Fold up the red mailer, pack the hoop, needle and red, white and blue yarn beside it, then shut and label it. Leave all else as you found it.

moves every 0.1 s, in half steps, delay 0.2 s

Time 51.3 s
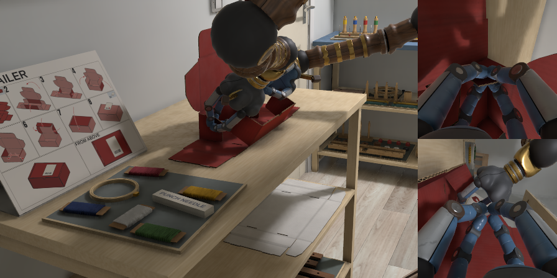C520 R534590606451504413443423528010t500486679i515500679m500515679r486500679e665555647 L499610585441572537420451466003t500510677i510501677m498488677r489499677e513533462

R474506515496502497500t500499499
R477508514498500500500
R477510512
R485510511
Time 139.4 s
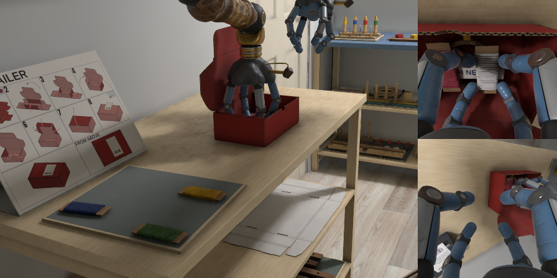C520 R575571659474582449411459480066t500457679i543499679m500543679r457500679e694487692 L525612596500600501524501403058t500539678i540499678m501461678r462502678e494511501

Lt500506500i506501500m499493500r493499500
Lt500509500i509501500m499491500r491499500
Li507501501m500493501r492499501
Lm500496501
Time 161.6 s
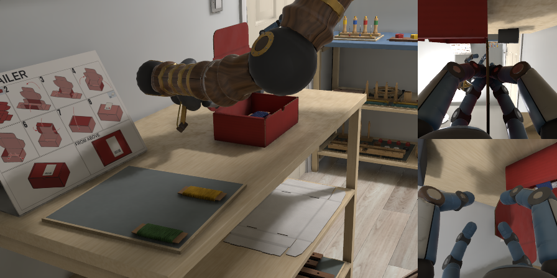C520 R546582660433570477476450417065t500457679i543499679m500542679r458500679e694507684 L500588592549531582428567518005t500512677i513499677m501488677r488500677e528544453

R476498450500504498500 Lt500480487i472501480m499528480r529499479
R479498455500506498500 Lm498529479r530499478
R487500465500520500500 Lt500480486i471502479m498530478r531499477
R497500475500538500500
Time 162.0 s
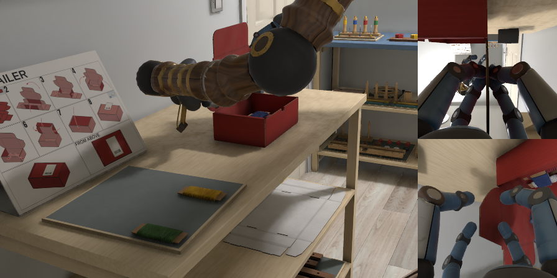C520 R539582648433571480472450418065t500457679i543499679m500542679r458500679e690517680 L500588592549531582428567518003t500511677i512499676m501488677r489500677e528544453

R502498480502546500500 Lt500479485i470502478m498531477r531499476
R500496482502546500500e495592407 Li470502477r532499475
R498498473500550500500e474572429 Lt500478485i469502477m498532476r533499475
R495502466500556500500e454560445 Lt500477483i468502475m498533474r534499473
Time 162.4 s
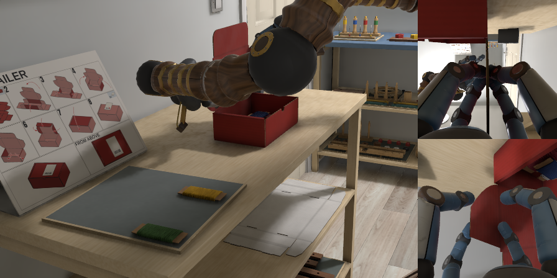C520 R538582644429571498451450428065t500457679i543499679m500542679r458500679e691536664 L500588592549531582428567518003t500511677i512499676m501489676r490500677e528544453

R497500465502562500500e436552456 Li467502474m498534474r535499472
R500498463502564498500m499501500e416548462 Lt500476482m498534473
R499498465502562498500e407552454 Li466503473m498535472r536499471
R499500467502558500500r503501499e412562422 Lt500475482i465503472r536499470
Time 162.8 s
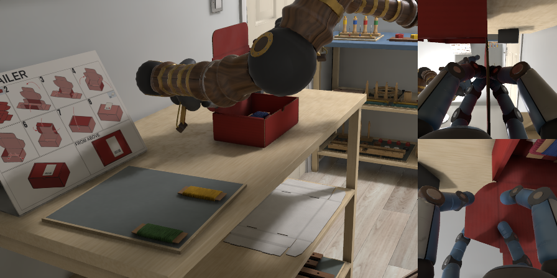C520 R538582638435571528426450456063t500457679i543499679m501540678r456499680e683549652 L500588592549531582428567518002t500511676i512499676m501489676r490500677e528544453

R499500467502550500500m498504501
R497500465500544498500r505501498
R495500464500540498500m499505502
R493500466502536498500r506501498
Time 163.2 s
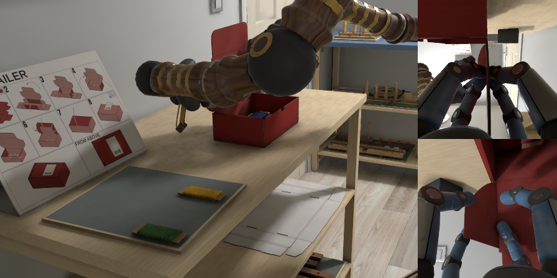C520 R537582632451571551415449488063t500457679i543499679m500540678r455500680e666560637 L500588592549531582428567518002t500511676i511499676m501489676r490501677e528544453

R491502465502530498500m500504502r506501498
R489502465500524498500m500504501r506501498
R489500467500516500500r506501498
R488500469502508500500m501502500r506501498
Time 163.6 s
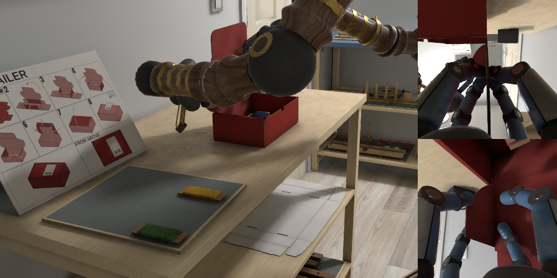C520 R536582626466571562414450510066t500457679i543499679m499543680r456500679e653568616 L500588592549531582428567518002t500511676i511499676m501489676r490501677e528544453

R487502473502500498500 Lt500475481m497535472r536498470
R487502475500492500500
R500500492500482500500m502502500e514496532
R518498510500474500500m502501500e535488587 Li466504473
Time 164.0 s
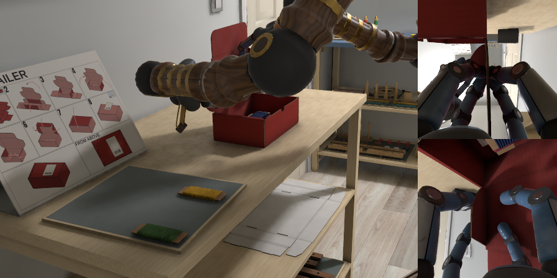C520 R533582619469571564415450514066t500457679i543499679m499543679r458500679e648570602 L500588592549531582428567518002t500511676i511499676m501489676r490501677e528544453

R530500521500470500500m501500500r504501499
R534500523500470500500m500498500
R532500523498468500500r501501500
R532500521498464498500e563454607
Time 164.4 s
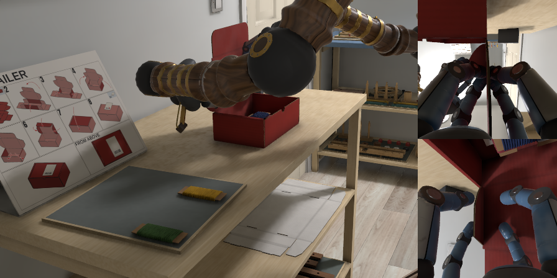C520 R536582621457570557414450497067t500457679i543499679m501544679r461500678e654567619 L500588592549531582428567518002t500510676i511499676m501489676r490501677e528544453

R534498523500460498500r500501501e576450594
R535498526500460500500r499501501e587450571
R537500526498458500500e599448555
R542500531498448500500r498499500e618434549 Li466505473m496535472
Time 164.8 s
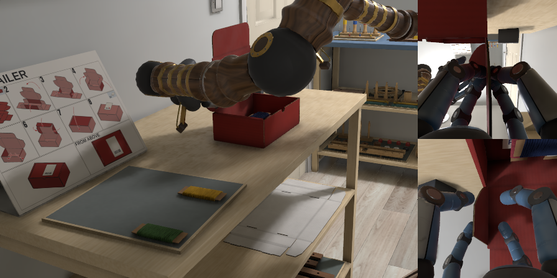C520 R542582626443570544418450473066t500457679i543499679m501543679r460501679e668557643 L500588592549531582428567518002t500510676i511499676m501489676r490500677e528544453

R548502537498440500500e629418548
R546502536492442498500e608404558
R532500533476462499500e561398578
R518502532462482496500
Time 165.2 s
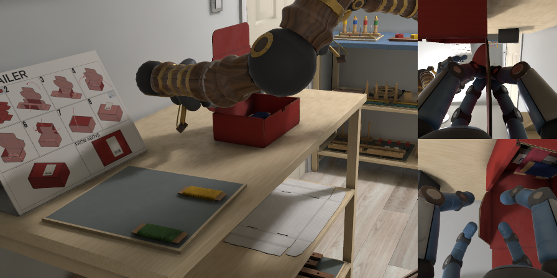C520 R551583632432571518434451444065t500457679i543499679m501542679r459500679e693543654 L500588592549531582428567518002t500511676i511499676m501489676r490500677e528544453

R512504529457488493500
R511502527458490493500
R505500524464494495500 Lm495534473r537497470
R502500521468496495500
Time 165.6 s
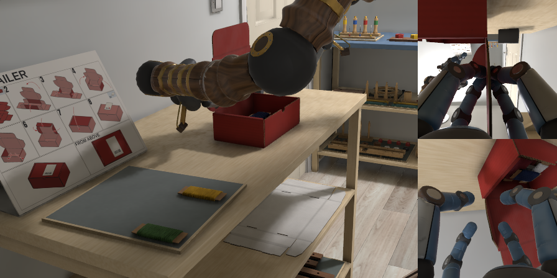C520 R555584637434574488440438450065t500457679i543499679m501542679r458500679e702522670 L500588592549531582428567518002t500511676i511499676m501489676r490500677e528544453

R500500518470496496500e470430553
R500500518470496496500e476452536
R500502518470496496500e485484515
R495506523468496495500e489524494
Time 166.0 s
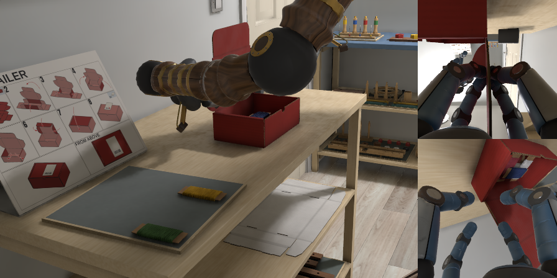C520 R556584641438572468438430464065t500457679i543499679m501542679r458500679e698505683 L500588592549531582428567518002t500510676i511499676m501489676r490500677e528544453

R484506527464496495500e483564474
R478506528460496494500e469574473
R478506528458496493500
R475506530458496493500 Lt500474480i466506473r537497469
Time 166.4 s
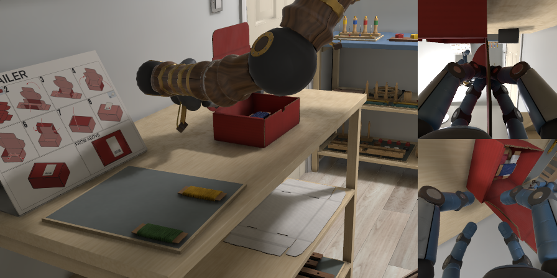C520 R554586646442563449435426482065t500457679i543499679m501542679r458500679e696510682 L500588592549531582428567518002t500510676i511499676m501489676r490500677e528544453

R468506528455494491500
R461508529449494489500e402558488
R456510525449496491500
R448508495468498495500
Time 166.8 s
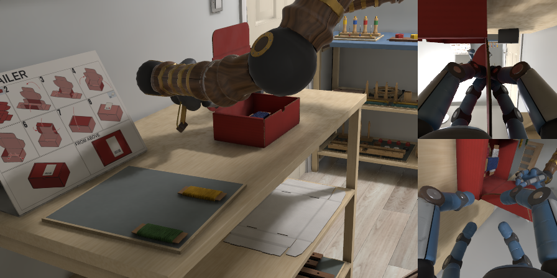C520 R547587653448545427431428505065t500457679i543499679m501542679r458500679e683522679 L500588592549531582428567518002t500510676i511499676m501489676r490500677e528544453

R440502463488498498500
R452498447e460510498
R469498444502502500500e482506496
R484498452e493508492
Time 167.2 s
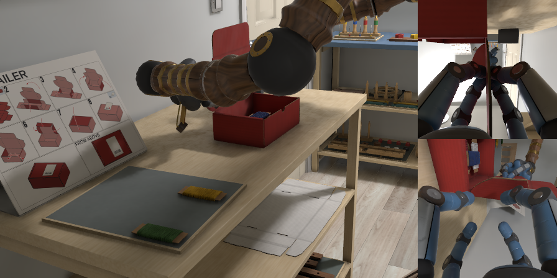C520 R535587650452530418428433518065t500457679i543499679m501542679r458500679e665531677 L500588592549531582428567518002t500510676i511499676m501489676r490500677e528544453

R491500457i500501500e495508493
R487500463 Li467507474m494534473r537496469
R482500468
R486500479
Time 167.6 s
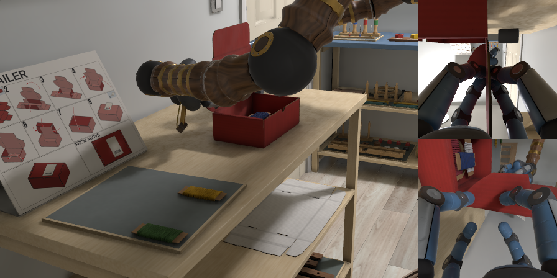C520 R531587640451531419428433518065t500457679i541500678m501542679r458500679e663532675 L500588592549531582428567518002t500510676i511500676m501489676r490500677e528543453

hold
Ri503501501
hold
Rt500502500i500501501m499496499r502500500
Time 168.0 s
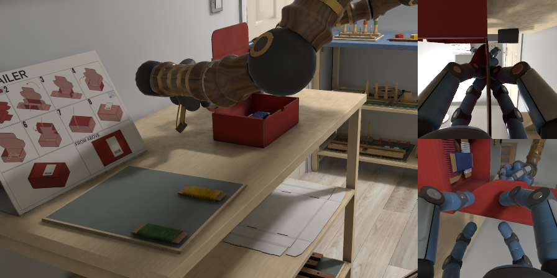C520 R529588637451531419428433518065t500457679i541499678m501542679r458500679e661534675 L500588592549531582428567518002t500510676i511500676m501489676r490500677e528543453

R502498492t500505500i497501501m499494500r505500500
R499498487t500505500i496501500
R497498485t500505500i496501500m500495500r505500500
R495498487t500505500i495501500m500494499r505500500
R494500489t500505500m500494499r505500500
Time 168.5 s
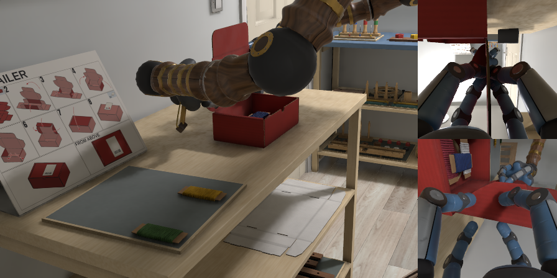C520 R529588636451531419428433518057t500462679i539499679m500538679r462500679e662534674 L500588592549531582428567518002t500510676i511500676m501489676r490500677e528543453

R494502489t500505500i496501501m500495500r505500500
R492502488t500505500i496501500m500496500r505500500
R492500488t500505500i495501500m500496500r505500500
R494502491t500505500i494501500m500495500r505500500e487496503
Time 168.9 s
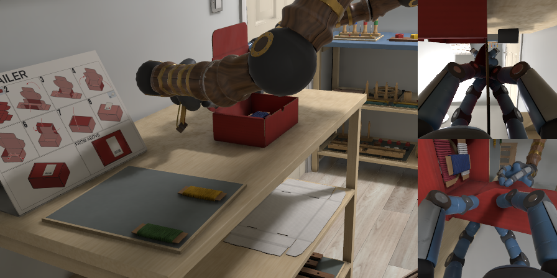C520 R528588633451531419428433518044t500468679i534499679m500531679r467500679e661534674 L500588592549531582428567518002t500510676i511499676m501489676r490500677e528544453

R493502492t500505500m500495500r505500500e487496505
R495502495t500505500i499501500m500495500r505500500e487502501
R495502495t500505500m500495500r506500500 Li467508474m493534473
R497502495t500505500m500495500r506500500
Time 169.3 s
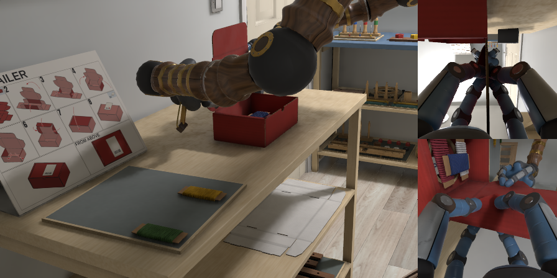C520 R526588632451531419428433518033t500474679i530499680m500527679r473500679e659534674 L500588592549531582428567518002t500510676i511499676m501489676r490500677e528544453

R499502494t500505500m500495500r506500500
Rt500504498i492500497m500493497r507500497
R501500496t500514491i476500488m500478486r522499486
Rt500524483i463500477m501465474r535499474
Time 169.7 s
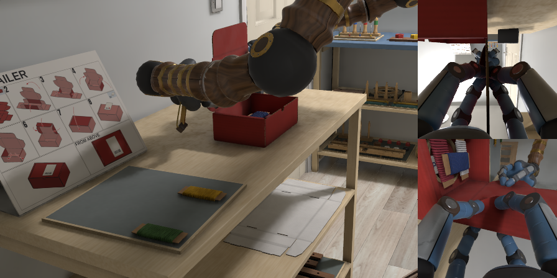C520 R525589631451531419428433518023t500480679i530500679m500522680r478501680e658535674 L500588592549531582428567518002t500510676i511500676m501489676r490500677e528544453

R500500498t500520486i473500483m501473481r528499480
Rt500515491i487503492m502482489r519498488
Rt500517489i486506491m502478485r522497484 Li467509475m493534474r538495468
Rt500521485i481506486m502473480r528496479 Lt500478484i473504480m497528480r532497475
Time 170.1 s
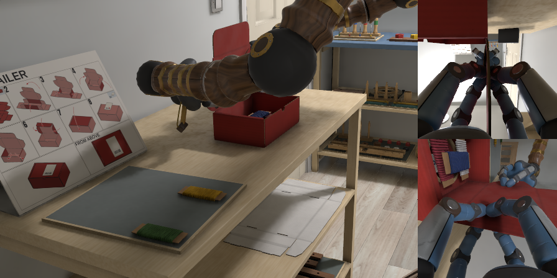C520 R525590630451531419428433518008t500485675i513496671m499513674r487502674e658535674 L500588592549531582428567518002t500510676i511500676m501489676r490500677e528544453

Rt500522484i479506485m502471478r530496477 Lt500491495i489503494m497511494r513498492
Lt500501500i500501500m499500500r499500500
Ri479507485 Lt500501500i501500500m500499500r499500500
Rr529495478 Lt500501499i501500499m500499499r499500499
Lt500501499i502501499m499498499r499499499
Lt500505500i505501500m499495500r494499500
Rt499521486i481509487m502473481r527493480 Lt500514501i514501501m499487501r485499501
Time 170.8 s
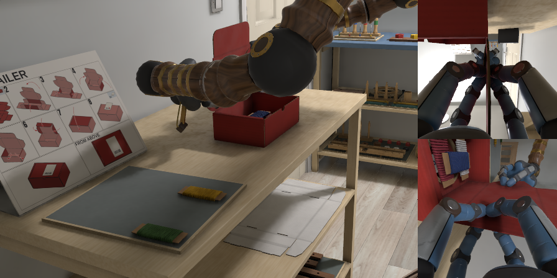C520 R525590631451531419428433518007t500486675i513496671m499513674r488502674e658535674 L500588592549531582428567518008t500513677i514499677m502486677r487501677e528544453

Rt499516489i488509492m502480487r520493486 Lt500520501i519501501m499480501r480500501
Rt499514491i490510494m502482489r518492488 Lt500520502i521500502m499479502r479500502
Rt499515491 Lt500515501i517500501m499483501r483500501
Rt499515490r519491487 Li510500501m500490501
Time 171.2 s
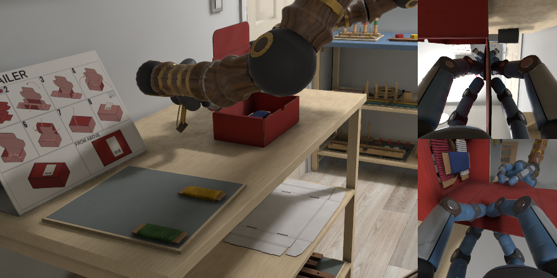C520 R525590631451531419428433518007t500486675i513496671m499513674r487502674e658535674 L500588592549531582428567518032t500527678i525500677m501475677r475500677e528544453

Lt500504500
Rt499515490i490511493m501482488
hold
Rt499515489i490512493r519490487
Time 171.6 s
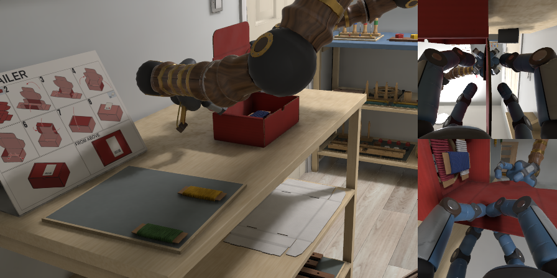C520 R525590631451531419428433518008t500486675i513496672m499513674r487501674e658535674 L500588592549531582428567518064t500542679i542500678m500458679r458500678e528544453

Rt499515489r519489487
Rt499515489i490513493 L500498498
Rt499516490m501482489 L499498494
Rt499516490r519488487 L490498480
Rt499516490i490514493 L482498468500502500500
Rt499516490 L478498461e491488492
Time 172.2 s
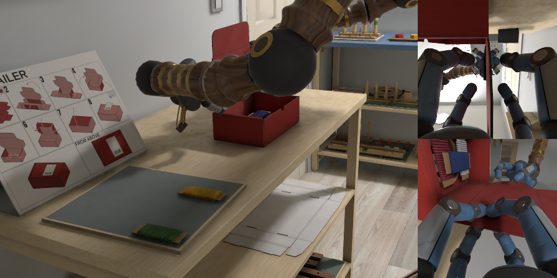C520 R525590631451531419428433518008t500485675i513496672m499513674r487501674e658535674 L500588592549531582428567518064t500542679i542500678m500458679r458500678e528544453

Rt498516490 L476498460e490486490
Rt498516489i490514493r519487486 L481496463495496503500e497486477
Rt498516489i490515493 L487492467487488505500e504484460
Rt498516489m502482489r519486487 L494486470476476507500e507472436
